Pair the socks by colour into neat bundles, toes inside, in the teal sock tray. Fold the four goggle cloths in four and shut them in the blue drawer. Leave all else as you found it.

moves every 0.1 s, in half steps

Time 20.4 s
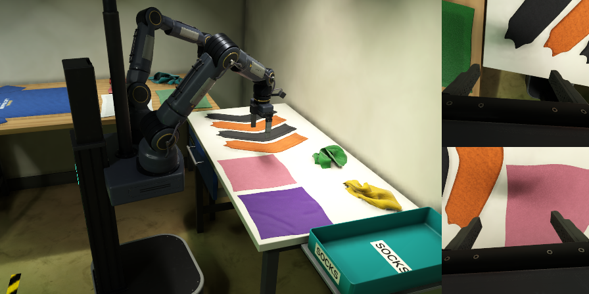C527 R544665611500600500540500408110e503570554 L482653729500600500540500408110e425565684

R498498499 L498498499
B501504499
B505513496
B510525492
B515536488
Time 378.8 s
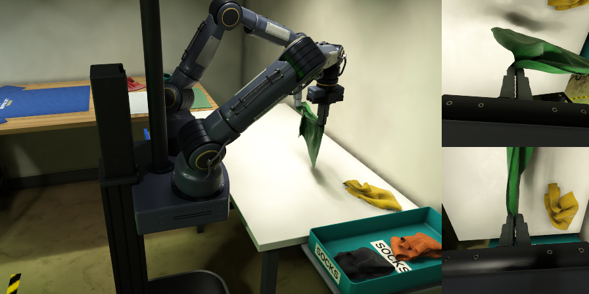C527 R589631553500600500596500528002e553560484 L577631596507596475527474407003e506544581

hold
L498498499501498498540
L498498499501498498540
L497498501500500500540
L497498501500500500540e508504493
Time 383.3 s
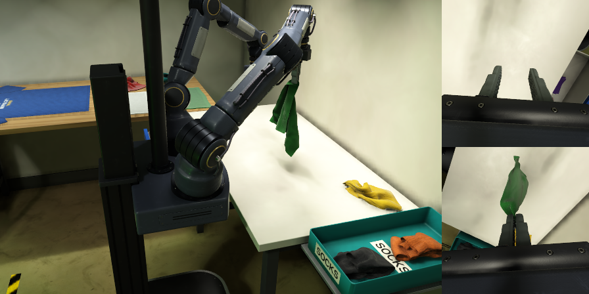C527 R571606590500600500557500582002e545564518 L543638645506599486414498449042e488541607

R496498498500496500500 L490520497498516495500
L496510495499508497500
hold
hold
hold
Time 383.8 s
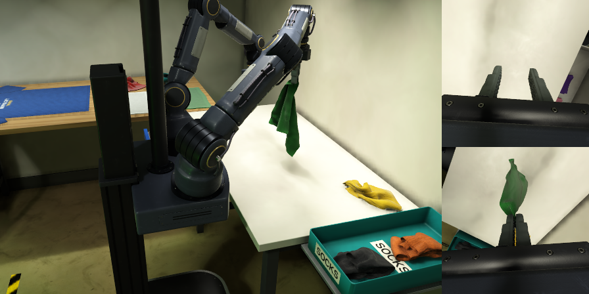C527 R570606591500600499556500583002e545564518 L542641644508598484410500455042e487542608

hold
hold
R498498495
hold
L498496495
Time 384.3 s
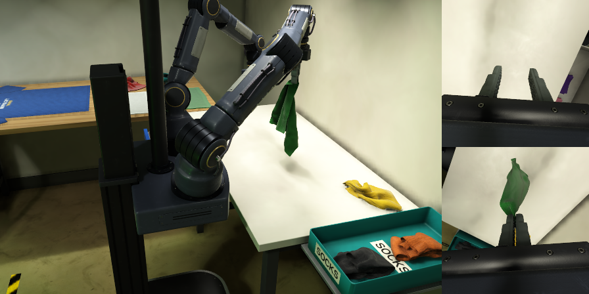C527 R570606590500600499556500583002e545564518 L542641644508598484411500455042e487542608

hold
L499498497
hold
hold
hold
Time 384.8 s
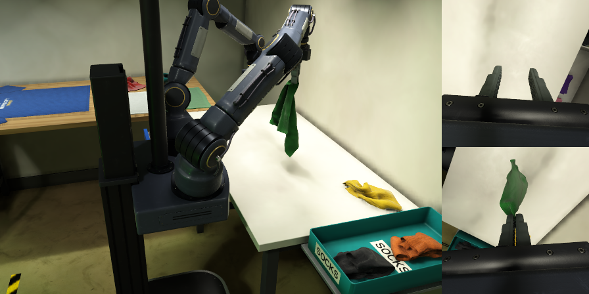C527 R570606590500600499556500583002e545564518 L542641644508598484411500455042e487542608

hold
hold
hold
hold
hold
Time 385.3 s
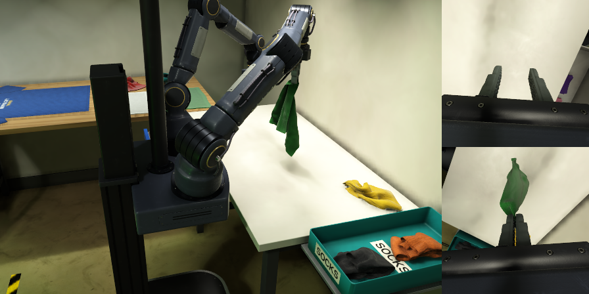C527 R570606590500600499556500583002e545564518 L542640644508598484411500455042e487542608

hold
hold
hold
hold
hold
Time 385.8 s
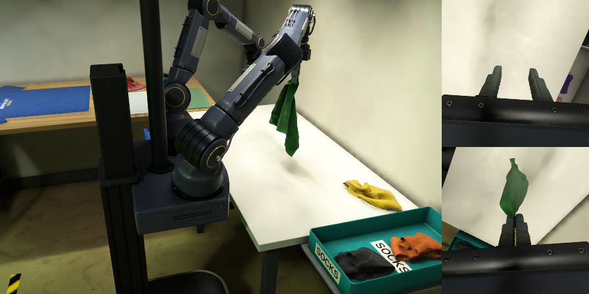C527 R570606590500600499556500583002e545564518 L542640644508598484411500455042e487542608

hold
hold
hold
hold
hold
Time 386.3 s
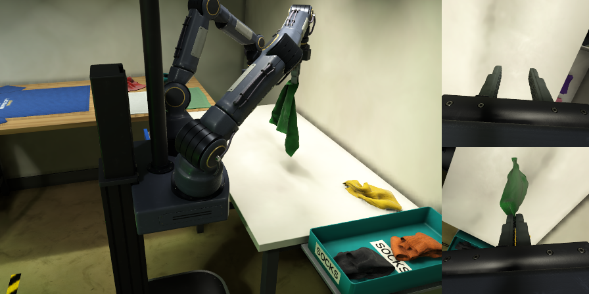C527 R570606590500600499556500583002e545564518 L542640644508598484411500455042e487542608

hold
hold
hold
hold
L498500495495502497500
L501502489488502493503
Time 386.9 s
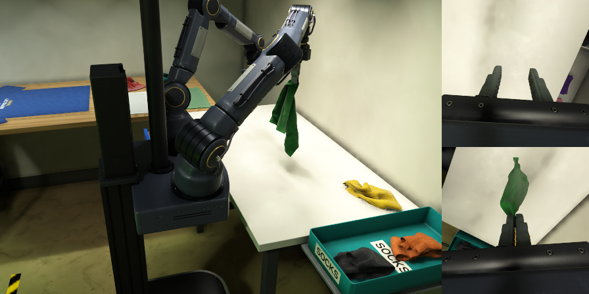C527 R570606590500600500556500583002e545564518 L542641644508598483410500456042e487542609

L503504486480502491500
L505506482473504490505
L505508482472504489500
L503510481473504487500
L505508482473504487500
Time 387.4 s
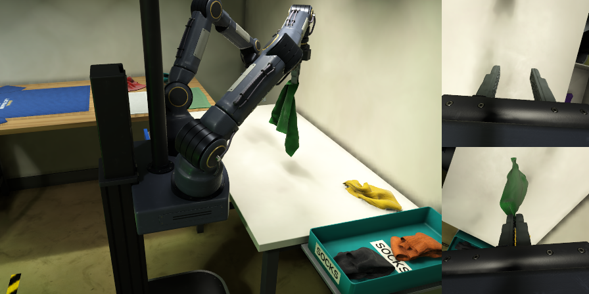C527 R570606590500600500556500583002e545564518 L543643640517590460409499459047e489546615

L504508480472502489504
L504508480472502489500
L505508482473504487500
L505508482473504487500
L503508481473504487504e522532530
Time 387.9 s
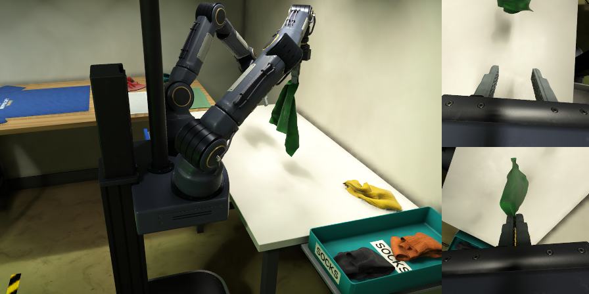C527 R570606590500600500556500583002e545564518 L545646635524574437407498462051e493553624

L504508480473504487500
L503508481472502489500
L503508481472502489500
L505508482473504487504
L506508481473504487500
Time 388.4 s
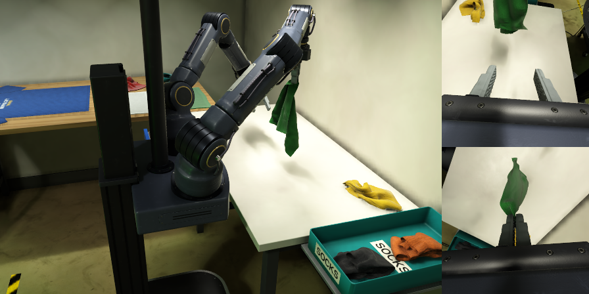C527 R570606590500600500556500583002e545563518 L547649631529551419406499466059e498563633

L505508482473504490500
L501506485480502491500
L502504488485502494500
L500500491490502497500
L500498496496500498500
